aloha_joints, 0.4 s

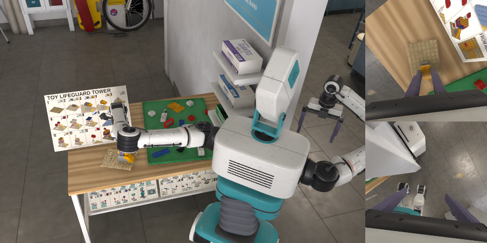R joints 107 42 -65 115 -61 115 -97, 330 -173 304, 0 0 -100, 0 -100 0, 128. L joints 76 140 -93 100 -81 76 66, 36 663 75, 1 0 -100, 95 30 0, 30. Torso joints 262. Base. Camera -895 -132 1246, 69 34 -64, 46 -89 2
[1.322, 2.451, -1.620, 1.743, -1.407, 1.332, 1.147, 0.24, 1.865, 0.739, -1.140, 2.015, -1.060, 2.012, -1.700, 1.00, 0.262, 0.000, 0.000, 0.000]

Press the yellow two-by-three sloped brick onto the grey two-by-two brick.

[1.318, 2.454, -1.626, 1.736, -1.410, 1.327, 1.157, 0.00, 1.865, 0.739, -1.140, 2.016, -1.061, 2.012, -1.700, 1.00, 0.262, 0.000, 0.000, 0.000]
